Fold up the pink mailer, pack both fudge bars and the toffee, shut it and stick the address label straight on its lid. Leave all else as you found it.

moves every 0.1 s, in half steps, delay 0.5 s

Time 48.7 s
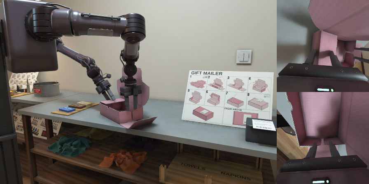C511 R492578516501600501579499562041e498479449 L460578561548588493555464424048e366484595

L510532510511500501490
L504532512506500495494
L501530517505500493500
L501528520505498493500
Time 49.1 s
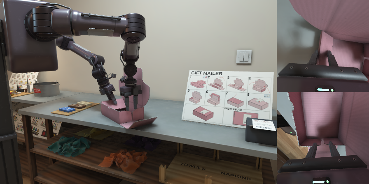C511 R492578516501600501579499562041e498479449 L463582563534592520558496419032e386483589

L499524521
L494516521503498500490
hold
hold
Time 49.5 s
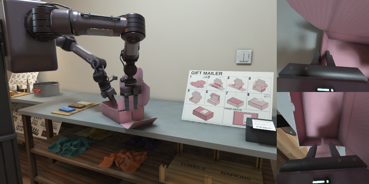C511 R492578516501600501579499562042e498479449 L464587565538589525558499418019e387485588

hold
hold
L493506513504496502497
hold
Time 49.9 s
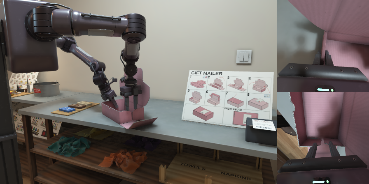C511 R492578516501600501579499562041e498479449 L465589567539588525557498418012e386486589

hold
hold
hold
hold
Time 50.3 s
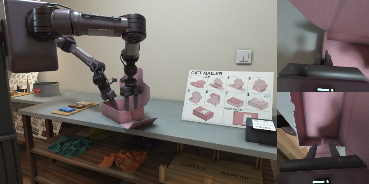C511 R492578516501600501579499562041e498479449 L465589567539588525557498418011e386486589

hold
hold
hold
hold
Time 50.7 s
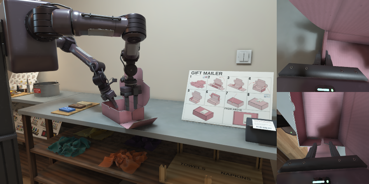C511 R492578516501600501579499562041e498479449 L465589567539588526557498418010e386486589

hold
hold
hold
L497516505
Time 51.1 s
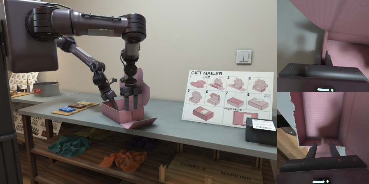C511 R492578516501600501579499562041e498479449 L465589567539588526557499418010e386486589

L500528500
L502538499
L499540498501498504500
L499544498
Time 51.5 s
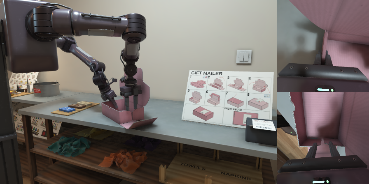C511 R492578516501600501579499562041e498479449 L465589567539588526557499418010e386486589

L500548500
L500546500
L501546502
L501546502
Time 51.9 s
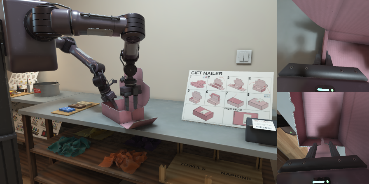C511 R492578516501600501578498562041e498479449 L465591567539588526558498418010e387488588

hold
hold
hold
L504544502
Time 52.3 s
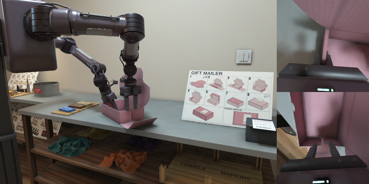C511 R491578516501600501579498562041e498479449 L464592567536590524558499418011e388488587

hold
hold
R504488476504488502493 L504530502506498492495
R513458459513474500489 L504518502506498492495
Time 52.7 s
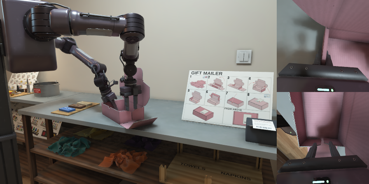C511 R491578516501600501579498562041e498479449 L464593567535590524557499418010e388488587

R526452440526456494500 L505516503509496492495
R530466419536438491490
R532476412542430492500
R534480418544430490504
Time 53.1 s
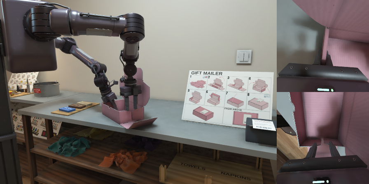C511 R492577514501600502576498565043e499478446 L464593566535591523557499418010e388488587

R538494436545432492500
R542508453546432496506
R545514461547432498500
R542516463546432496500e501504502
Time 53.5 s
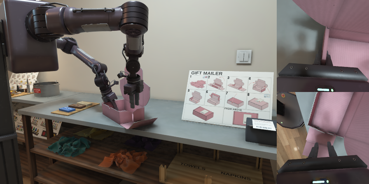C511 R498569499500596528542475587030e497474411 L465593566535591523557499418010e388488587

R536520468545436495500 L501516504
R527526476540446496500
R508544491523468500500
R495552509507490499500
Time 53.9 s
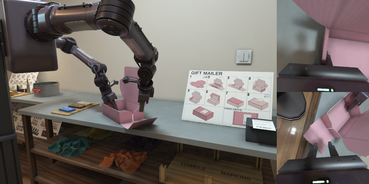C511 R507569487481581555495443582036e487477391 L465593566535591524557499418010e388488587

R490534510
R495510504
R498500501500500500500
hold
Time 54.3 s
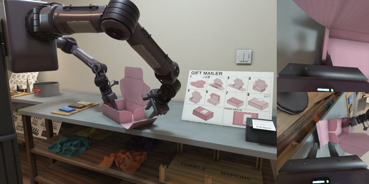C511 R513578482459565564465424555036e491480399 L465593566535591523557499418010e388488587

hold
hold
hold
R487518516
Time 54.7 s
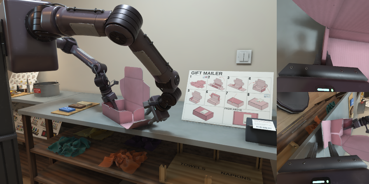C511 R512581483459565564465424555036e492482401 L465592566535590524557499418010e388488587

R478538533500502500500
R475542539
R477534535500500500464
R485518520
hold
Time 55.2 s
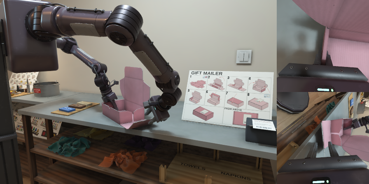C511 R512582484459565564465424555036e492483402 L465592566535591524557499418010e388488587

hold
hold
hold
hold
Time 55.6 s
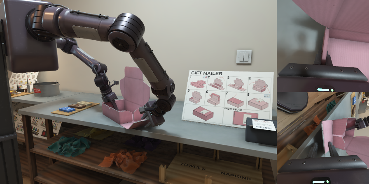C511 R507590491459565564466424555036e494488407 L465593566535591523557499418010e388488587

R498500501
R498496504495502497500
R493478513469502481500
R488456520444500466500
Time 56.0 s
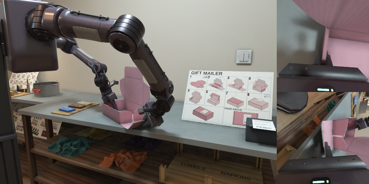C511 R507589491459565564466424555003e494488406 L465593566535591524557499418010e388488587

R483440527447500466500e519438536
R478440530463500476500e518450545
R475446536476500486500
R475454536485502491520
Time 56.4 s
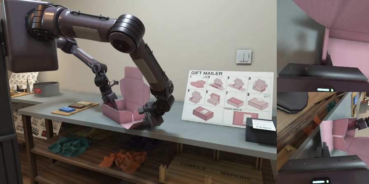C511 R507588492464574557461433563002e494484406 L465593566535591523557499418010e388488587

R481472524495500497500
R490490510500500500500
hold
hold
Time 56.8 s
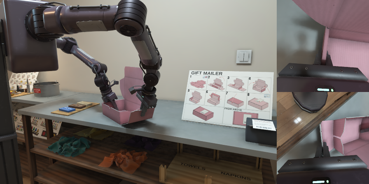C511 R504576496481593530450464579002e498472415 L465592566535591524557499418010e388488587

hold
R502498496504500502500
R517488471517500512500
R536484440532500520500
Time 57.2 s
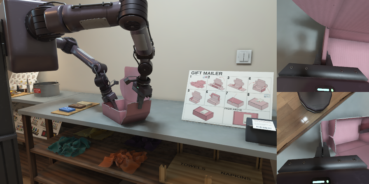C511 R502571500484596525449471581005e498470418 L465592566535591524557499418010e388488587

R555510412537502524500
R558544404537500524500
R539578437527500517500
R512594483513502507513
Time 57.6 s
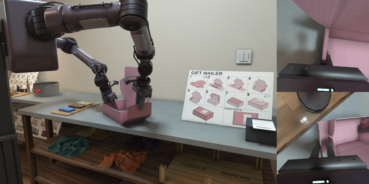C511 R503570498480593530450464579022e497471412 L465593566535591524558499418010e389488587

R481556531509504498500
R461504560509510492528e496508495
R458466560512514490500e494494479
R463450553515514493537
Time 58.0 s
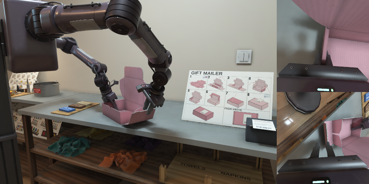C511 R514576481468579552458439567022e492478400 L465592566535590524558499418010e388488587

R465456555517512496500
R462468562522512498500
R459482567526514500491
R454490571525514503500
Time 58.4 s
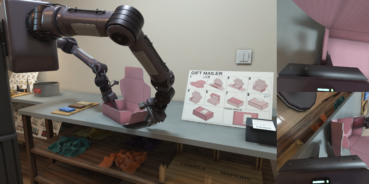C511 R508583490473574561461434563033e491481399 L465593566535591524558499418010e388488587

R450492574516510500500
R452494575502506493500
R466500551481506480500
R482508522462506469500e522484546
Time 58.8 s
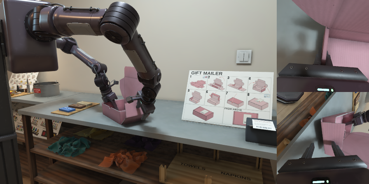C511 R501576501480566572464426557059e489483396 L465592566535591524558499418010e388488587

R490510510452502467500e528478570
R493514511448500468497e533478594
R503518513451500465500
R508520516457502466493
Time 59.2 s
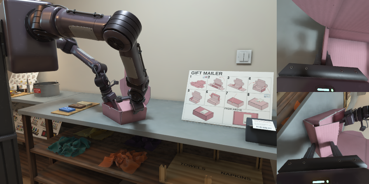C511 R492575516488562578466424555051e492486402 L465592566535591524557499418010e388488587

R511522514463502471500
R509526511469500474488
R511528507478500479500
R509532511487500487490
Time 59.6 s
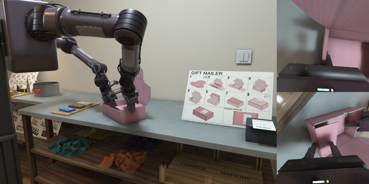C511 R491578518512588547450465579048e498481421 L465593566534591524558500419010e389488587

R513534507495500491490
R511532507503500495493
R514530501505500493500
R517526499505502493500
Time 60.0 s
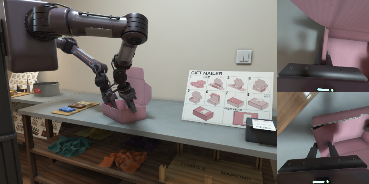C511 R494582519532592524447496585031e499482442 L464593567534591525559500420010e389488587

R516522495502502496500
R514520491500502497490
hold
R509512492497504497494
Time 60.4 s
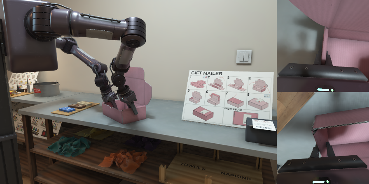C511 R496586519537590524446500584021e498484444 L464593567534591525560500420009e389488587

R508510494
hold
hold
hold
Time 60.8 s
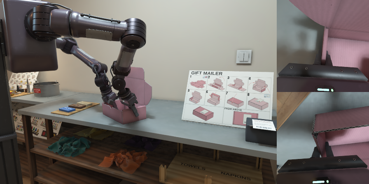C511 R498588519538588527446498584013e498485443 L464593567534591525559500420009e389488587

hold
hold
hold
hold
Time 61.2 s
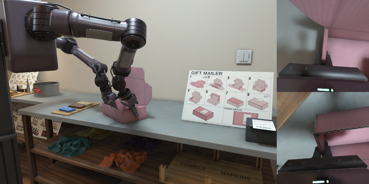C511 R498588519539588526446499584011e498485443 L464593567534591525559500420009e389488587

hold
hold
hold
hold
